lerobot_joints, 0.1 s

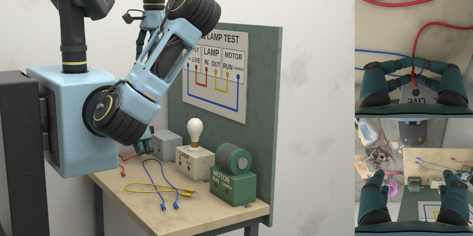R joints 145 14 -90 90 144 -102 -8, 285 15 477, 0 0 -100, 0 100 0, 112, tips 19 -66 131, 19 66 131, -19 66 131, -19 -66 131. L joints 17 51 -8 83 -129 94 81, 464 471 25, 5 0 -100, 16 99 1, 0, tips 19 4 109, 19 -7 109, -19 -11 107, -19 11 107. Torso joints 751. Base. Camera -307 -1123 635, 49 84 -25, 86 -50 0
{"right_j1.pos": 145.2, "right_j2.pos": 13.8, "right_j3.pos": -89.7, "right_j4.pos": 89.7, "right_j5.pos": 144.4, "right_j6.pos": -101.8, "right_j7.pos": -8.0, "right_grip.pos": 100, "right_thumb_x.pos": 18.6, "right_thumb_y.pos": -65.8, "right_thumb_z.pos": 131.2, "right_index_x.pos": 18.6, "right_index_y.pos": 65.7, "right_index_z.pos": 131.2, "right_middle_x.pos": -18.6, "right_middle_y.pos": 65.7, "right_middle_z.pos": 131.2, "right_ring_x.pos": -18.6, "right_ring_y.pos": -65.7, "right_ring_z.pos": 131.2, "left_j1.pos": 16.9, "left_j2.pos": 50.5, "left_j3.pos": -7.6, "left_j4.pos": 83.3, "left_j5.pos": -129.2, "left_j6.pos": 94.2, "left_j7.pos": 80.6, "left_grip.pos": 0, "left_thumb_x.pos": 18.6, "left_thumb_y.pos": 4.2, "left_thumb_z.pos": 108.9, "left_index_x.pos": 18.6, "left_index_y.pos": -6.7, "left_index_z.pos": 108.6, "left_middle_x.pos": -18.6, "left_middle_y.pos": -11.2, "left_middle_z.pos": 107.5, "left_ring_x.pos": -18.6, "left_ring_y.pos": 10.7, "left_ring_z.pos": 107.4, "t1.pos": 751.2, "forward.pos": 0.0, "left.pos": 0.0, "turn_left.pos": 0.0}

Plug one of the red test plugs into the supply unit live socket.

{"right_j1.pos": 145.2, "right_j2.pos": 13.8, "right_j3.pos": -89.7, "right_j4.pos": 89.7, "right_j5.pos": 144.4, "right_j6.pos": -101.8, "right_j7.pos": -8.0, "right_grip.pos": 100, "right_thumb_x.pos": 18.6, "right_thumb_y.pos": -65.8, "right_thumb_z.pos": 131.2, "right_index_x.pos": 18.6, "right_index_y.pos": 65.7, "right_index_z.pos": 131.2, "right_middle_x.pos": -18.6, "right_middle_y.pos": 65.7, "right_middle_z.pos": 131.2, "right_ring_x.pos": -18.6, "right_ring_y.pos": -65.7, "right_ring_z.pos": 131.2, "left_j1.pos": 18.9, "left_j2.pos": 49.7, "left_j3.pos": -8.7, "left_j4.pos": 81.9, "left_j5.pos": -129.8, "left_j6.pos": 94.3, "left_j7.pos": 80.8, "left_grip.pos": 0, "left_thumb_x.pos": 18.6, "left_thumb_y.pos": -8.4, "left_thumb_z.pos": 97.4, "left_index_x.pos": 18.6, "left_index_y.pos": 12.4, "left_index_z.pos": 90.3, "left_middle_x.pos": -18.6, "left_middle_y.pos": 5.6, "left_middle_z.pos": 92.9, "left_ring_x.pos": -18.6, "left_ring_y.pos": -6.8, "left_ring_z.pos": 92.2, "t1.pos": 751.2, "forward.pos": -0.1, "left.pos": 0.0, "turn_left.pos": 0.0}
